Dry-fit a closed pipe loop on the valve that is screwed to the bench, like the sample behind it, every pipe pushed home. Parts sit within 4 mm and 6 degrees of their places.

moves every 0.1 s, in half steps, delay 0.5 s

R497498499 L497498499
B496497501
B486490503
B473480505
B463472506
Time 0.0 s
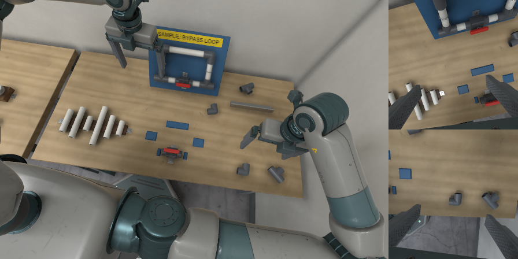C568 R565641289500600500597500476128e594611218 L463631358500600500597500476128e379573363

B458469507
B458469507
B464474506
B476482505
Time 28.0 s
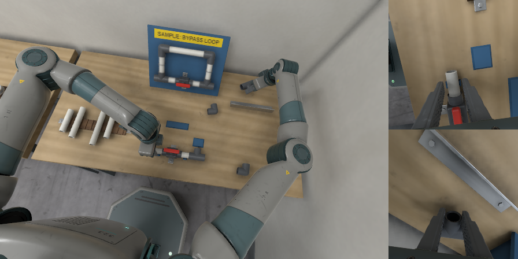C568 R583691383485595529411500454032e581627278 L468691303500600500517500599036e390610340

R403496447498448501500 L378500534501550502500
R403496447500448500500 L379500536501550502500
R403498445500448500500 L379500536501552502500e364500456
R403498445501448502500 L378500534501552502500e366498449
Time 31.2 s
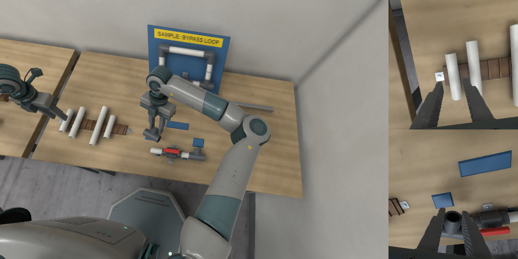C568 R467686320487595471591500459032e548633302 L364688336500600500599500487040e293611291

R493556492
R499542496
hold
R501510497500500500500
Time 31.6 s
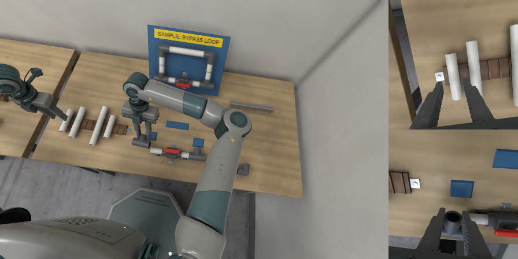C568 R456690315494595468598500480032e539635306 L364688336500600500599500487040e293611291

hold
hold
hold
hold
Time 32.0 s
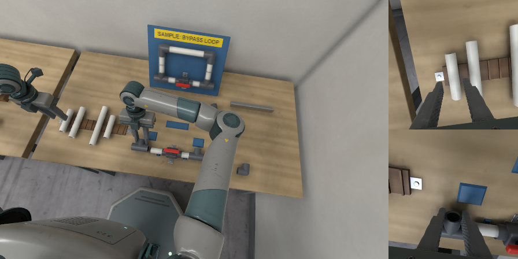C568 R453699313495595468599500487032e536640306 L364688336500600500599500487040e293611291

hold
L504498499
R504498499 L506498498
hold
hold
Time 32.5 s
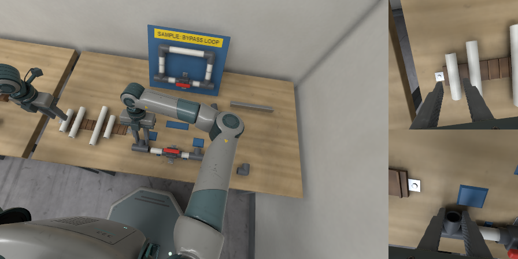C568 R453700313495595468599500487032e536641306 L364688336500600500599500487040e293611291

R503498497
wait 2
R505502496
R509504495 L501496497
R513504495
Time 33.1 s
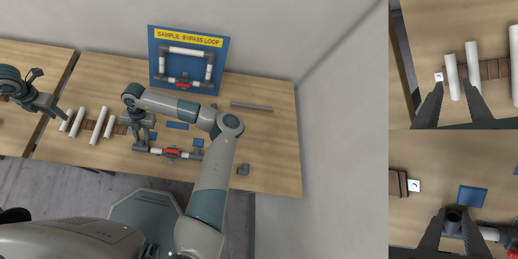C568 R454700313495595468599500487032e537641306 L365688336500600500599500487040e293611292

R517502494 L501498497
R521500495 L501506497
R523498494 L501518497
R523498494 L501528497
R521498495 L501536497
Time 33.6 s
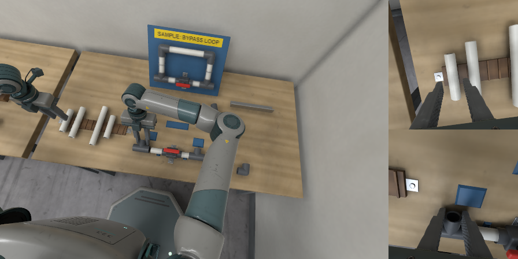C568 R455701313495595468599500487032e538641305 L365688336500600500599500487040e293611291

R523498494 L501540497
R520498495 L501540497
R514498497 L501538496
R508498499 L501532497
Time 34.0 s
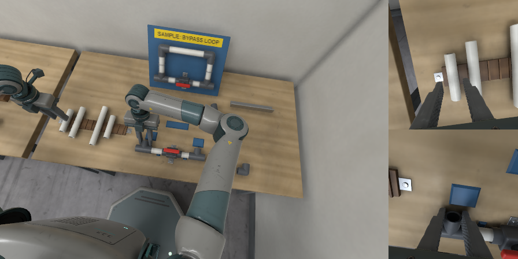C568 R458701312495595468599501486032e541641304 L365690336500600500599500487040e293612292

L501520496
L501510497
hold
hold
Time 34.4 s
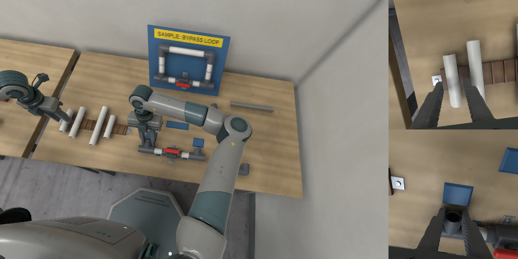C568 R461701312495595468599500487032e543641303 L365696336500600500599500487040e293613292

R506498498501498497500
R506498498501498497512 L501498497500500500460
hold
hold
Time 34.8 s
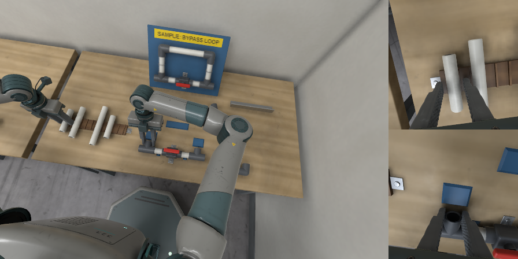C568 R461701312495595468599501486032e543641303 L365699335500600500599500487040e293615292

hold
R500492500 L501492497
R501480504 L501482497
R505460513500502500500 L506470498
R510436524500508500500 L514460497
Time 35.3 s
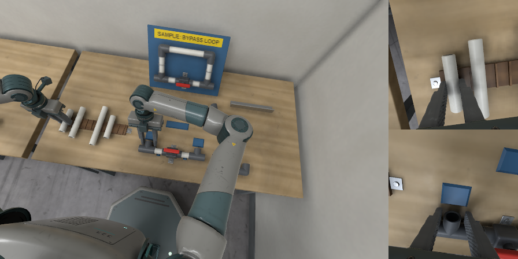C568 R461701312496595468599500486044e543641303 L365699335500600500599500487024e293615292

R517430532503518501500 L527452497
R527440535504532501500 L540444494
R535460532506542498500 L559446494e532476544
R538474531506548498500 L580458491e549474563
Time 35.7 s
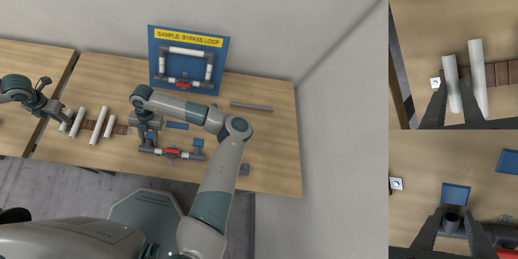C568 R461700312496595468599500487044e543640303 L365699335500600500599500487024e293615292

R540482531506550498508 L594472491
R543488532506552498500 L602482490
R545494531506552498500 L606490489
R544496529506552498500 L608494488
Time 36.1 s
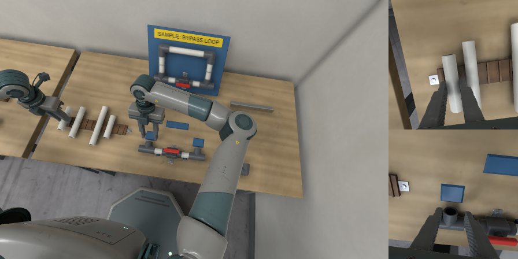C568 R464690317493595470597500476044e547634303 L369691335500600500599500487024e296612296

R546496529505552496500 L609496490e589488579
R546498529505552496500 L609496490e592490576
R547498530505552496500 L609496490e593490572
R548500530504552494500 L609496490
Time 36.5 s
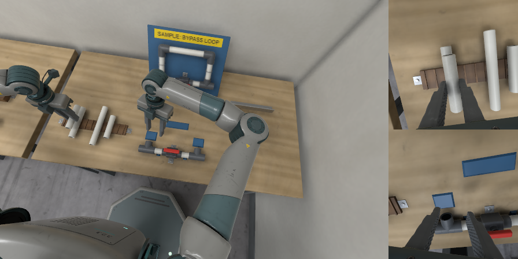C568 R469687322487596475589500454052e553632300 L381687334499600500599500487024e303609304

R548500528502550495500 L610498487
R548500528502550495500 L608498488
R548500528502552495500 L608498488
R548500528504552494500 L609498490
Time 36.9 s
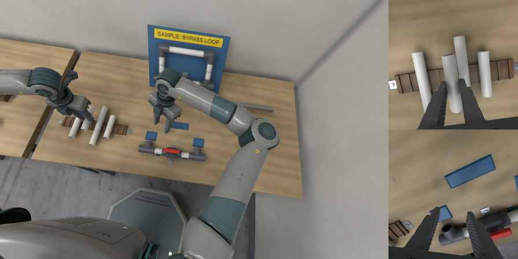C568 R477687328482597483569500428052e562631294 L400686333500600500599500487024e319607319

R548500528504552494500 L609498490e611498546
R548500530502552495500 L609498490e609496540
R548502528502552493500 L608498488e612496535
R548502528502552493500 L606500489
